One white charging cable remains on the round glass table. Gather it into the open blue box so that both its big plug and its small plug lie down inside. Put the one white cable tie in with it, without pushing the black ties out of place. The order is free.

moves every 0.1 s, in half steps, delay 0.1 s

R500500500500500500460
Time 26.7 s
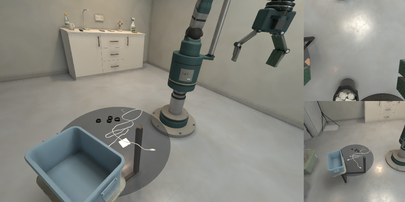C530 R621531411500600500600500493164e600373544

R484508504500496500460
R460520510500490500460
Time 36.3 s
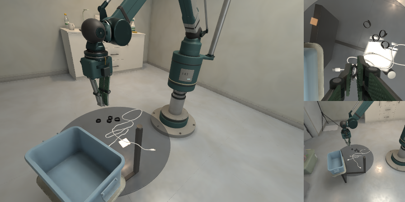C530 R446590389501600502557498582010e523425490

R477502404496538504500
R479502404494538504500
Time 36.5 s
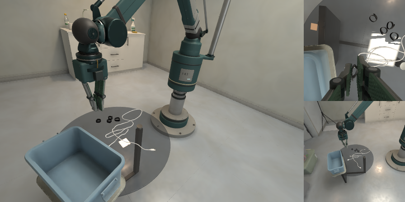C530 R444590379501600502568498573010e522432485

R479502404494536502500
R477502404496536502500
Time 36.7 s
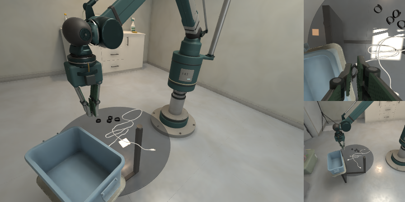C530 R441590368501600502578498563010e521439480

R477504404496536502500
R479504404494536504500
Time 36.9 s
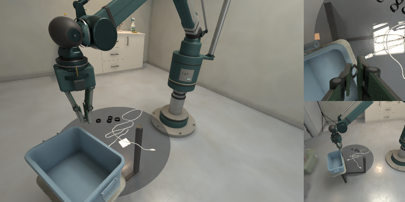C530 R439590357502600503586497551010e519448475

R479506408494538504500
R481516418496538504500
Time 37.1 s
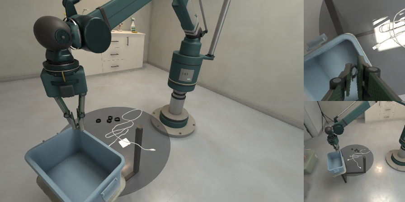C530 R436590347501600502593498538011e518458470

R483534430494534504500
R487564448494520504500
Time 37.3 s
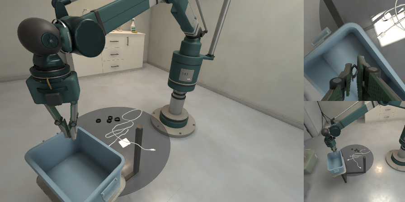C530 R434593339501600502597499525011e517469466

R492592466
R496606482
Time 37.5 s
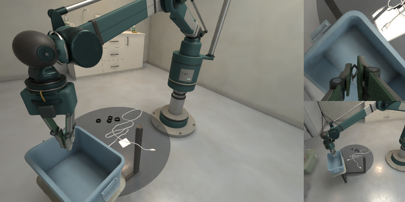C530 R434603335500600501597500523011e516479463

R500606494
R500596500
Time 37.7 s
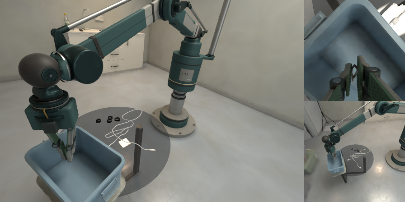C530 R433615334499600500597500523010e515487461

R500584502
R500564502
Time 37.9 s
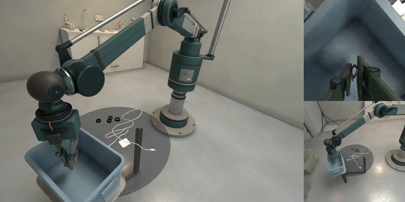C530 R433625335499600500597501523010e515493461

R500548500498500500500
R500536500496500502500
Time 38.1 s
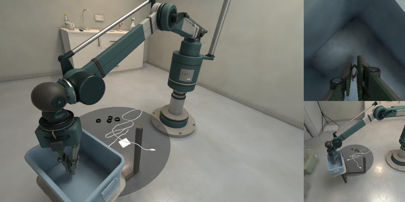C530 R433631335499600499597501523010e514497460

R500532500496500502500
R500518500
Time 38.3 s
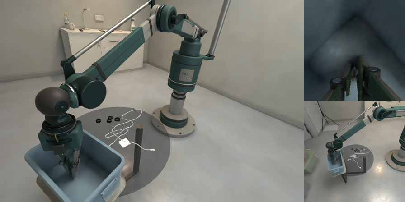C530 R433634335498600498597502523010e514497460

hold
hold
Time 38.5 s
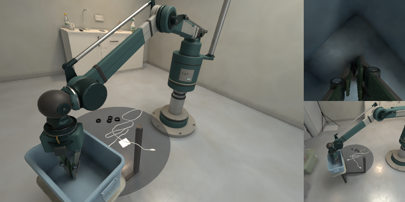C530 R433635335498600498597502523010e514498460

hold
R500500500500500500533
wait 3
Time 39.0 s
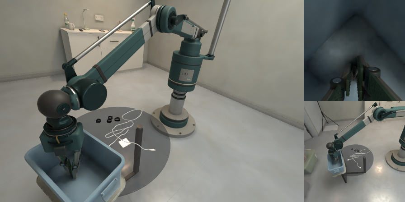C530 R433635335498600498597502523010e514498460

hold
hold
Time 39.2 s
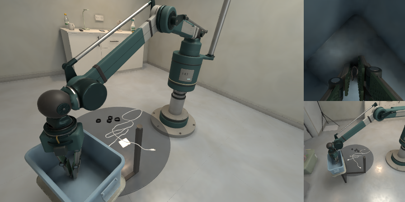C530 R433635335498600498597502523033e514498460

hold
hold
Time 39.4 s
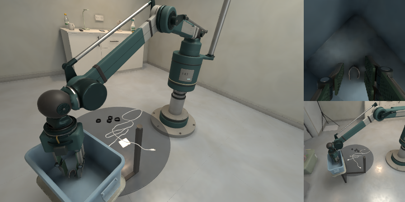C530 R433635335498600498597502523044e514498460

hold
hold
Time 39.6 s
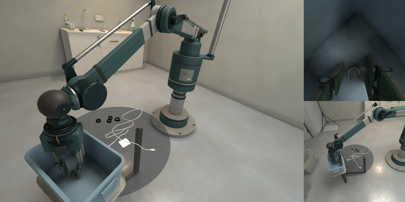C530 R433635335498600498597502523044e514498460

R500476500
R500450500
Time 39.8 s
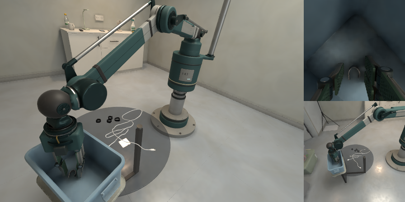C530 R433635335498600498597502523044e514496460

R500424500
R500412498502500498500
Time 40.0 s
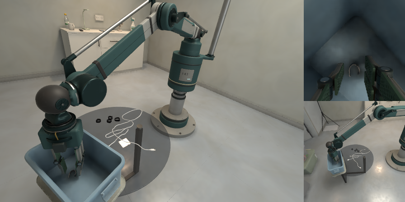C530 R433627335498600498597502523044e515490461

R502400500
R500402500
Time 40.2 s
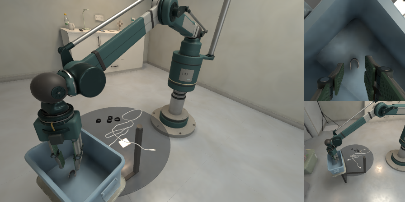C530 R433617335499600499597501523044e516484462

R502400506502500500500
R506406514502502500540
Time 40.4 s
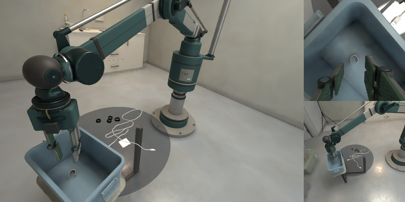C530 R433605335499600499597501523044e517477464

R518426538502510498540
R529450560500520498540
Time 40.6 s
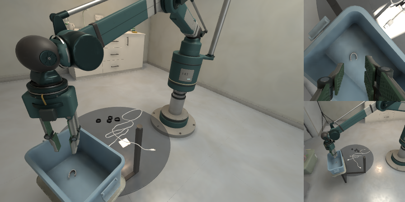C530 R435595337500600500598501521044e518466466

R535474576500524500540
R541490586502526500540
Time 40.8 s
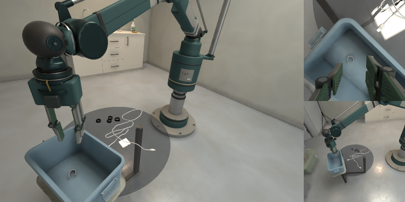C530 R438591345499600499599501512068e521453471

R543498590504528498526
R545500593504530496500
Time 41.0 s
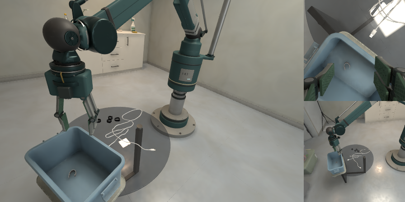C530 R443590354498600498600502502096e523442476

R543504592504528496500
R543506592504528496500
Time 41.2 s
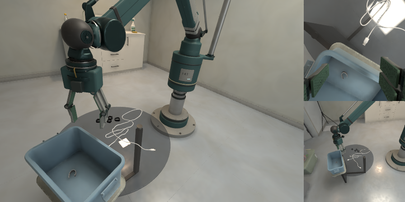C530 R448590365499600498600501490105e526433481

R541522588506526496500
R537540584506522496500
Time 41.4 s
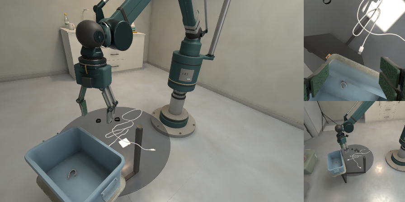C530 R453591375499600497598501480105e527427485

R533560574506518496500
R531570566506516498500
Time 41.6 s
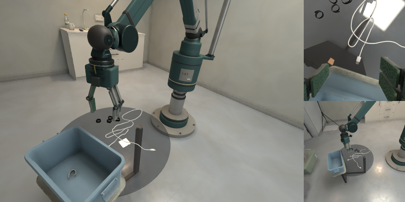C530 R457597384499600498596501472105e527425487

R529578560504514498500
R527580558504512496500
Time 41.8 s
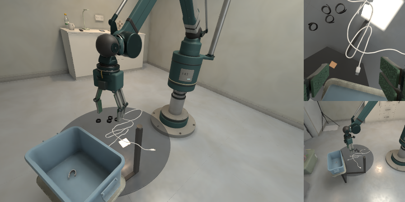C530 R461605391498600498594501467105e527426486

R523582550504510496500
R518580540504508498500
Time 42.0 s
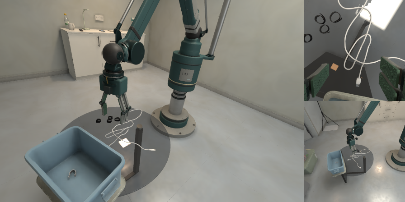C530 R464614397499600498593500462105e525429485

R512566526504506498500
R504550510
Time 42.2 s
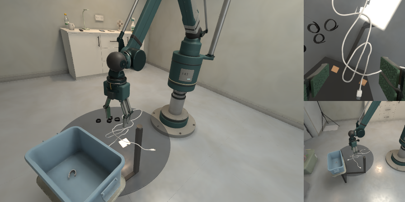C530 R466622401499600498592500460105e523433483

R500528502
R500512500
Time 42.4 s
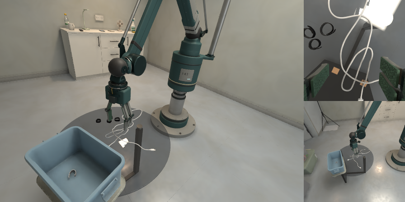C530 R466627401500600499591500459105e522435482

hold
hold
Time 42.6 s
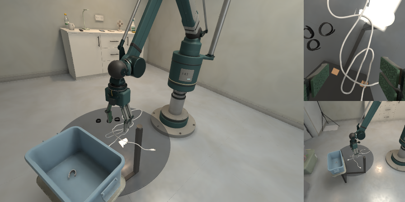C530 R466627401500600500591500459105e522436482

R502516498
R504532494
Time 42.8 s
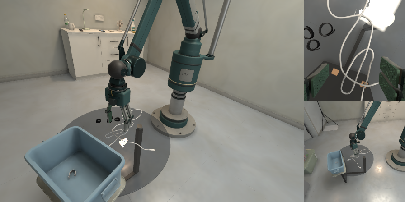C530 R466628401500600500591500459105e522437481

R504538492
R502532494
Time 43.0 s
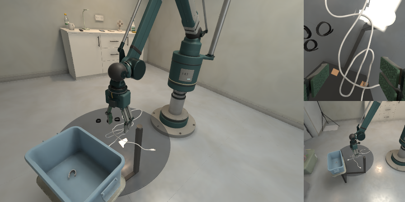C530 R466632401500600500591500459105e521440479

R502526496
R502520500
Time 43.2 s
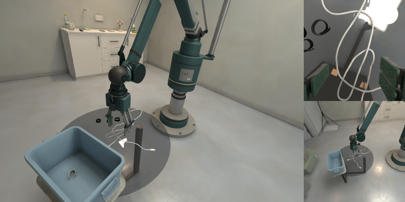C530 R467635400500600500591500459105e521443478

R500518500
R500516500
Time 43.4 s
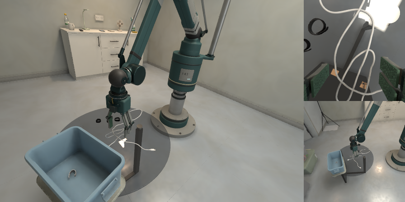C530 R467638400500600500591500459105e520444477

R500510500
hold
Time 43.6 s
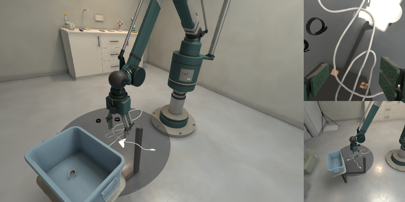C530 R467639400500600500591500459105e520445477

R500500500500500500460
R500500500500500500460
R500500500500500500460
hold
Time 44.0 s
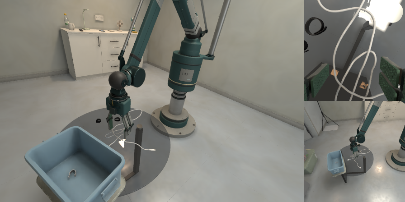C530 R467640400500600500591500459105e520445477

hold
R500500500500500500460
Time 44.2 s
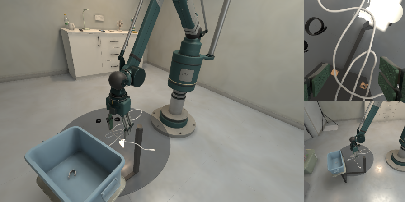C530 R467639400500600500591500459086e520445477

R500504500500500500490
R498506500500500500490
